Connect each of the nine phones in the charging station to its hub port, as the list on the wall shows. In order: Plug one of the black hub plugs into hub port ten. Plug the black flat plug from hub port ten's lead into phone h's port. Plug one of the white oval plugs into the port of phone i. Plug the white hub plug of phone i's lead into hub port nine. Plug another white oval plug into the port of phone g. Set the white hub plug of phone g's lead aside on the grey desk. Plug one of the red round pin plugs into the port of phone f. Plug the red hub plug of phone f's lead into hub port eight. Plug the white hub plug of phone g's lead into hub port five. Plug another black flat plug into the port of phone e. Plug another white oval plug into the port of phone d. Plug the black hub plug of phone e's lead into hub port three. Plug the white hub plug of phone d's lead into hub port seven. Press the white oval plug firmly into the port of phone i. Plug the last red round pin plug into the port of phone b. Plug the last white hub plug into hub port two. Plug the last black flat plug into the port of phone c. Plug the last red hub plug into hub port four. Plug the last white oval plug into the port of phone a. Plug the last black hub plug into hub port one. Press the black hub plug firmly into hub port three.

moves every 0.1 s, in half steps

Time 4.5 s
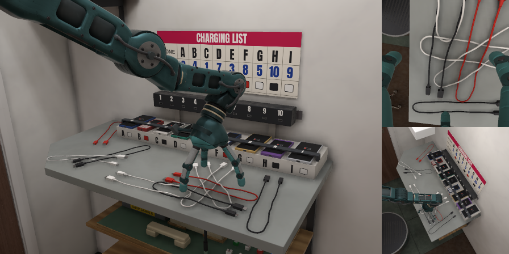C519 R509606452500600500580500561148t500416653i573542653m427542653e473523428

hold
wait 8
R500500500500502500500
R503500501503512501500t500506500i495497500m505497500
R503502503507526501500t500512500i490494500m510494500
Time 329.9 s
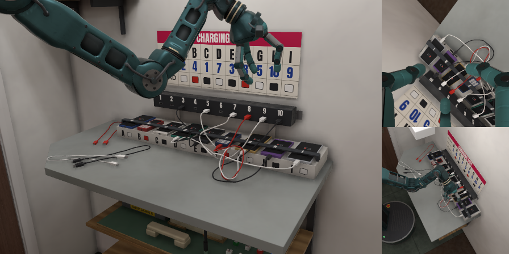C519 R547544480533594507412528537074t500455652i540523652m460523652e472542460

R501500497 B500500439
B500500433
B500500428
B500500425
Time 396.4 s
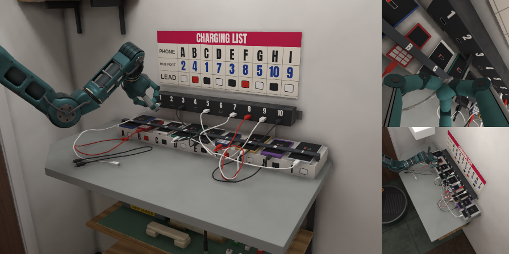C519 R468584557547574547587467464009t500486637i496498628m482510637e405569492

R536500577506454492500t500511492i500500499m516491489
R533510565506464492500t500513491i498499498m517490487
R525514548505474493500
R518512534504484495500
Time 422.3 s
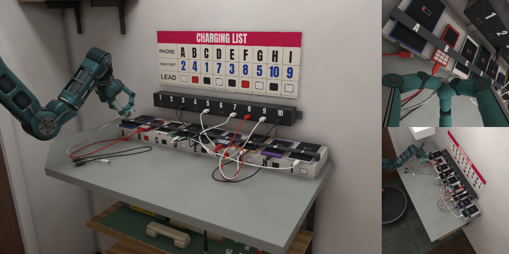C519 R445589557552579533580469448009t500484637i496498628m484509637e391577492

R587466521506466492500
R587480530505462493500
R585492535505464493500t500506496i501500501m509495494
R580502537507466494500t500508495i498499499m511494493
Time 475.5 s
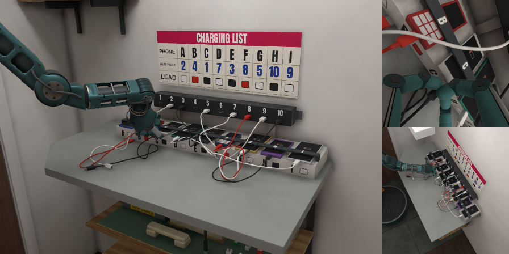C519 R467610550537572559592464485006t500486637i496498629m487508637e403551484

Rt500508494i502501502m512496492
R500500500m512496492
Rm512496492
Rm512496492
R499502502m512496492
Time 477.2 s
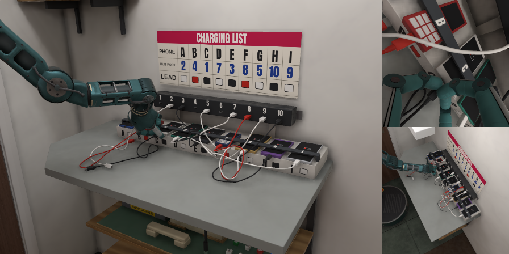C519 R467610552537572558593465485006t500486637i496498629m487508637e405549486

Rt500512491i497498498m517494488
Rt500514489i496498496m519492486
Rt500515488i495497495m520491484
Rt500516487i495497495m522490482
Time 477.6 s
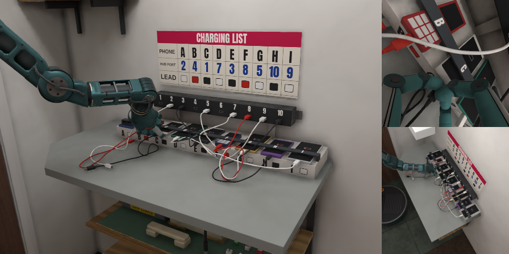C519 R468610552537572558592465485008t500486637i494496627m487508637e406549486

Rm522490482
Ri499499500m522490482
Ri501500502m522490482
Ri501501503m522490482
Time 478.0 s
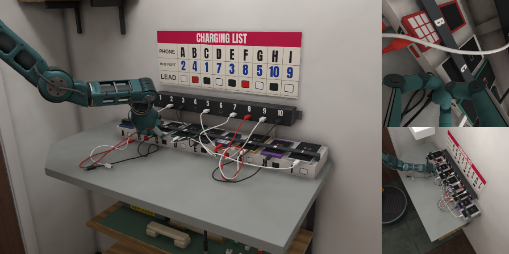C519 R468610552537572558592465485010t500486637i490494624m487508637e406549486

R499502502m522490481
R498502499t500517486m522490481
R499500497m522490481
R502500496t500514489i501501500m519492485
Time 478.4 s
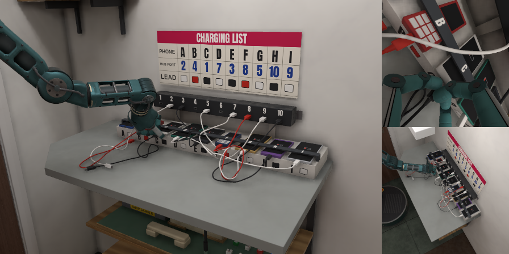C519 R467610552537572559592465485010t500486637i491495625m487508637e405549486

Rt500512490i503502502m517493487
R503498499m517493487
R502498501t500509493i505503505m514495491
R501500503i505503504m513496491
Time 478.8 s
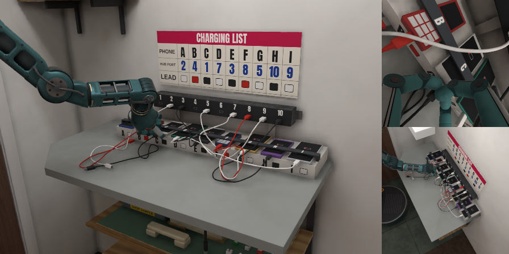C519 R468610552537572559592465485008t500486637i494497628m487508637e405549486

Rm513496492
R503500503m513496491
R503500503t500510492i500500501m515495490
R504500506t500512491i498499499m516494488
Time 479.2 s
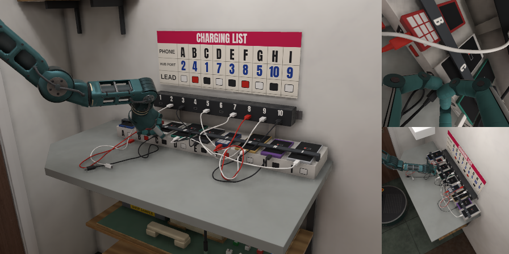C519 R468610552537572558592465485006t500486637i496498629m487508637e406549486

Rt499513489i497498497m518493486
Rt499515488i496497496m520492484
Rt499516487i495497495m522491482
Ri495497495m522490481
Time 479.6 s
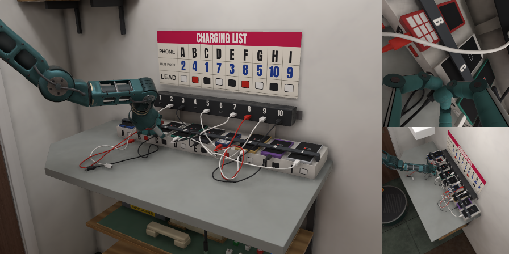C519 R468610552537572558592465485009t500486637i492496625m487508637e406548486

Ri497498498m523490481
Ri499500500m522490482
Rm522490481
R504500506m522490481
R505500509m522490481
Rm522490481
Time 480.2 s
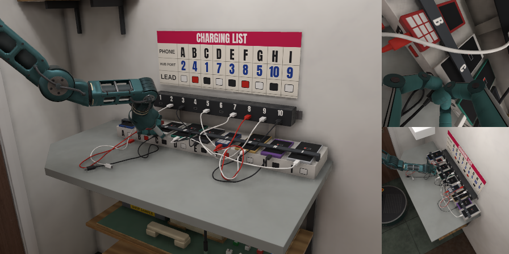C519 R468610552537572558593465485011t500486637i490494624m486508637e406548486

R505500509m523490481
Rm523490481
Rm523490481
Rm523490481
Rm522491482
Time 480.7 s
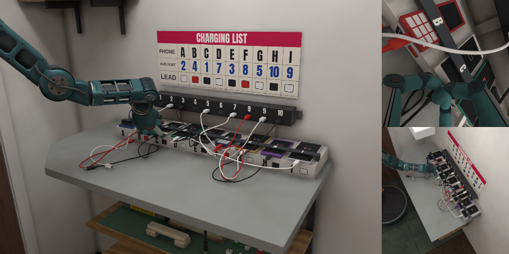C519 R468610552537572558593465485011t500486637i490494624m486508637e406548486

R502500505t499515488i502501502m521492483
R499502502m520492484
R496502498t499514489m520492485
R496502494i502501501m520493485
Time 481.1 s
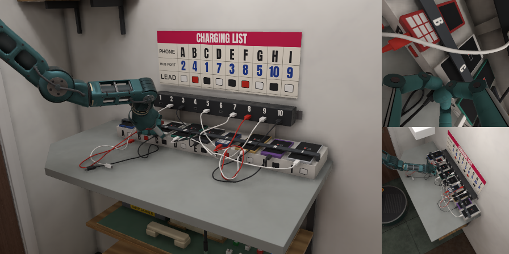C519 R468610552537572559592465485010t500486637i491495625m486508637e406549486

R491502490t499513490i502501502m518494487
R489502484t499510492i504502504m516495489
R488500473497498503500i504502504m515496490
R487498459495498507500t500506496i507504506m511498494
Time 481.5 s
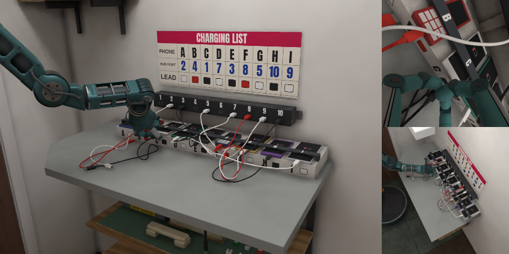C519 R466610547535574558593466486008t500486637i494497628m487508637e403551484

R502488440490498509500m512498493
R519482423484498511500m511498493
R530488413481500513500t500508494i501501501m513497492
R533506410481502513500t500509493i499499499m514496491
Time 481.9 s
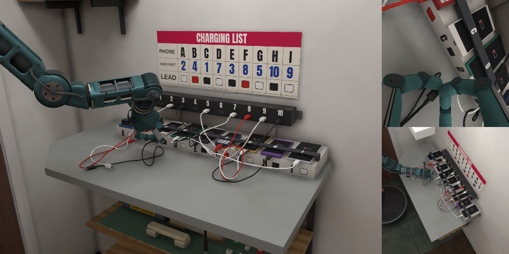C519 R469608530529582549596473490005t500485637i498499630m487508637e406550479

R526532435484504511500t500511492i497498498m515496490
R515554465489504504500t500510492i498499499m514496490
R506554487t500511492i498499499m515496490
R502542496496502500500t499512490i497499497m516495488
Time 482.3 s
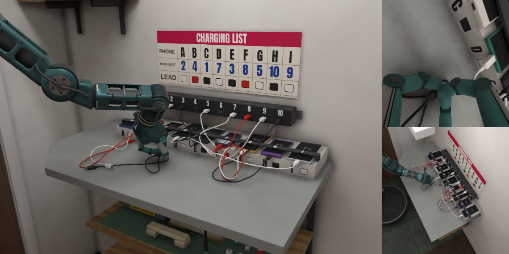C519 R472619523527586543596475490006t500485637i497498630m487508637e413546478

R502528501t499513490i496498496m518494487
R499522502t499512491i498499498m516495489
R500516500t500509493i502501502m513497491
R500512500t500507495i505503505m511498494
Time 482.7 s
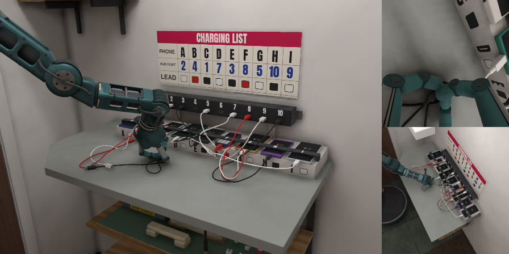C519 R472622523527586543596475490007t500486637i495497627m487508637e415543479

Rt500508494i503502503m513497492
R498510499t500510493i501500501m514496491
R498508499500500500500t500511493i498499499m514492490
Rt500513492i496498498m516491488
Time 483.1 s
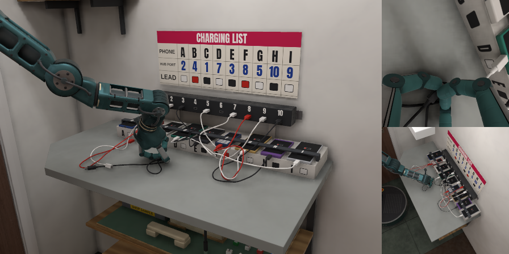C519 R473622523527586542596475489006t500485637i496498629m487508637e415543479

Rt500514491i495497497m517490487
hold
R502502501500500500500
hold
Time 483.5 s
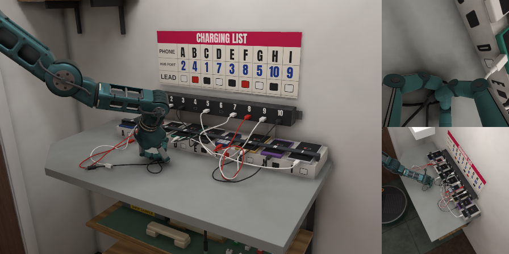C519 R473622523528586542596474489008t500486637i493496627m487508637e415543479

hold
hold
Rt500515490m518489486
R500500500
hold
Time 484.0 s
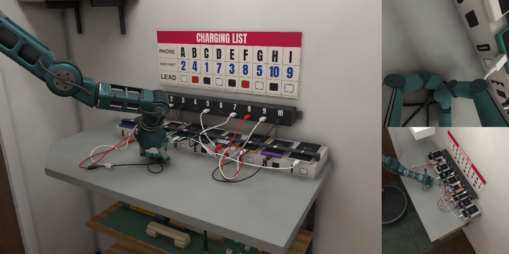C519 R473622523528586542596474489009t500486638i492496626m487508638e416543479

hold
hold
Rt500515489i499499500m519489485
Rt500511491i504502503m515491488
Rt500503496i515508508m506497495
